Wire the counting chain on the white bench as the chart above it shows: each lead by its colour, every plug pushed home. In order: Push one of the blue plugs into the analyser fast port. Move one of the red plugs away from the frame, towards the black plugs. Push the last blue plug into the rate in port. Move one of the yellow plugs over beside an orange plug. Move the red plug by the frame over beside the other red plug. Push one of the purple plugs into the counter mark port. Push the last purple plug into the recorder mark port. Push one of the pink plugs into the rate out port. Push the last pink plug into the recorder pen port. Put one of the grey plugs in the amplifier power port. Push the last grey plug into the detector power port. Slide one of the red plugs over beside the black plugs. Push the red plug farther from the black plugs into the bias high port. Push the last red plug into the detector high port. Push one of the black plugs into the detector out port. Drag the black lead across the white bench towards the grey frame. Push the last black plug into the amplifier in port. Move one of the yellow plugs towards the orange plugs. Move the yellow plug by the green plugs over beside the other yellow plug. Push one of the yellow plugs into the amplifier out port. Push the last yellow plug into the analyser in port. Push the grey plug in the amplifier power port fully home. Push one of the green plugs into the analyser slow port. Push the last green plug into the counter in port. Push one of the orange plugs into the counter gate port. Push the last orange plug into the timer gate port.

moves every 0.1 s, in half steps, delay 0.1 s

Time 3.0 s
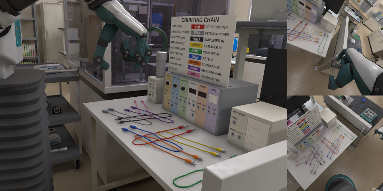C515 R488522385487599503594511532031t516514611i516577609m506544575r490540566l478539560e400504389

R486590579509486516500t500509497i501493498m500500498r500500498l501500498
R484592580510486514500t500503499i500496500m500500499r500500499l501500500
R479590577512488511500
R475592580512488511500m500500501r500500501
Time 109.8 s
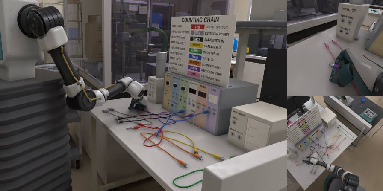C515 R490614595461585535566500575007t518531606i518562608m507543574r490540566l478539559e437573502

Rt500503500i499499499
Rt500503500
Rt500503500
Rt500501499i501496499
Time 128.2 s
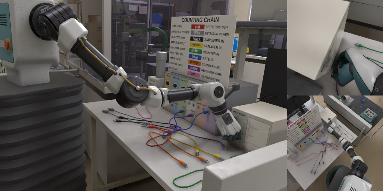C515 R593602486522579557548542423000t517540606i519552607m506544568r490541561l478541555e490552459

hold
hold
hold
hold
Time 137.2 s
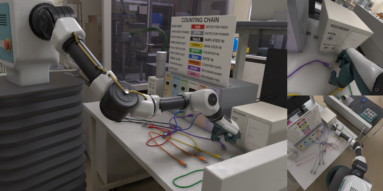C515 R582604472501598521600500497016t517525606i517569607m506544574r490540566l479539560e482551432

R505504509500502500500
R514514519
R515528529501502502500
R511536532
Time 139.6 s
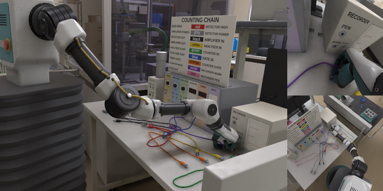C515 R586615479501598521600500496001t518534605i519557607m507544572r490540564l479539558e483556447

Rt501515493i503485492m500500497r500500497l501501497
Rm500500497
Rm500500497r500500497l500500498
Rm500500497r499500497l500500498
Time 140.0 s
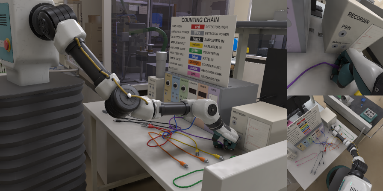C515 R586615479501598521600500496001t517534606i519557607m507544568r491540561l479540555e483556447

hold
Ri503485491m500500497r500501498l500501498
hold
R498494501
R498490501m500501498r499501499l500501499
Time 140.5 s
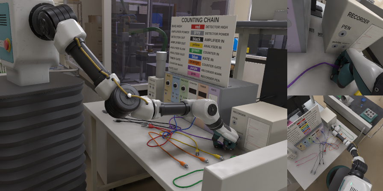C515 R586615479501598521600500496001t517534606i519557607m507544564r490541558l479541552e483556447

R498480499499496498500t502513493i503486492
R494472495497490497500t501508496i502490495r500501498l500501499
R489468491494480495500t501505497i501493496r500501499
R484470488494468495500
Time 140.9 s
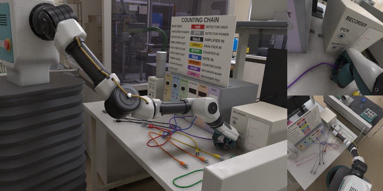C515 R586612479501598520600499499001t517534606i519557608m507545563r490542556l478542551e483556445

R480474487491456492500r500501500
R477478484489446491500t501506497i502491495
R472482483488440489500
R472484483488440489500
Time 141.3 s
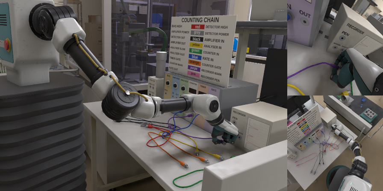C515 R582608476501599514596495527002t518534606i518557608m507545563r490543556l478542551e483552434

R473486487488440489500t500508496i502490494
R472488489488440489500t500510495i502488493
R472492496488440489500t501511494i502487492
R470498498488442489500t501513493i502486491
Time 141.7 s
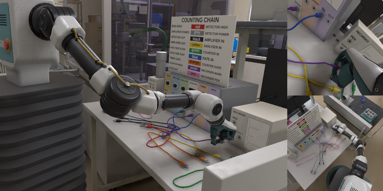C515 R577606472505600507576492565002t517534606i519557608m507545563r490543556l478542551e483545424

R470500503488440489500t502514492i502484490
R468500503488440489500
R470502505488440489500
R476502503488444489500
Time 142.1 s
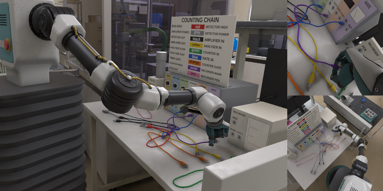C515 R572606472511599501542494590001t517534606i520557608m507545563r490543556l478542551e485541422

R492504502488452489500t502512494i502486492
R513504500491462490500t502508497i501490495r499501499
R532510501494474493500t501505498i501493496
R540516503497486497500
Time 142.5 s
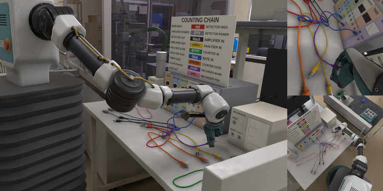C515 R571608472519598499509499600001t518534606i519557608m507545563r490543556l478542551e487542426

R538520508t500506497
R528520509500498500500t500508496i501490494
R513516509t501509495i502489493
R502510508498498501500t500506497i501492496
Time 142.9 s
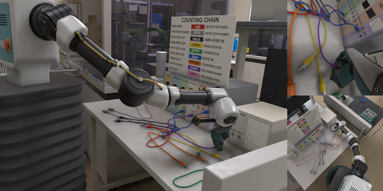C515 R579612473520598500503500600002t518534606i519557608m507545563r489543555l478542551e494543443

R499504504498498501500
hold
Rt500507497i502491495
Rt500509496i502489494
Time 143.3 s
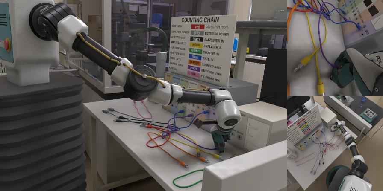C515 R580614474520598500501500600002t518534606i518557608m507545563r489543555l478542551e497541449

Rt501511495i503488493
Rt501512494i503486492
Rt501514493i503485491
Rt501512494i503487492
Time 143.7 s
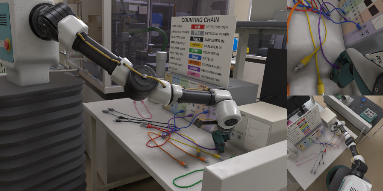C515 R580614474520598500501500600002t518534606i518557608m507545563r489543555l478542551e497541450

Rt500505498i501495498
R496496501t500499500i500501500
Rt500497500i500503500
Rt500495500i499504499
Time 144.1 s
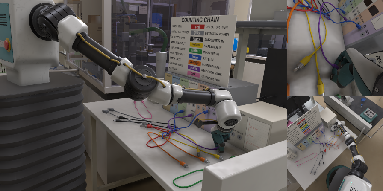C515 R580614474520598500501500600002t518534606i518558608m507545563r489543555l478542551e497541450

R496496501500500500500t499491501i498512500m500499505r500499502l500500502
Rt499490502i498512500m500498507r500498506l501498505
Rt499495500i498511500m500498508r500498504l500498503
Rt500501500i499506500m500500506r500498506l501498505
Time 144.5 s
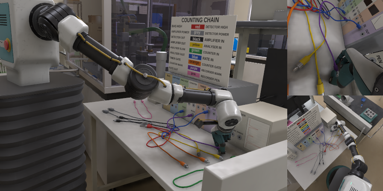C515 R580614474519598500501500600016t517524607i517568607m507543567r490542558l478541553e498540451

Rt500502499i500502500m500501505r500499506l501499505
Rt500506498i501494499m500501502r500500504l501499503
Rt501510497i502488497m500500498r500501499l500500499
Rt501513496i502485495r500500497l501500497
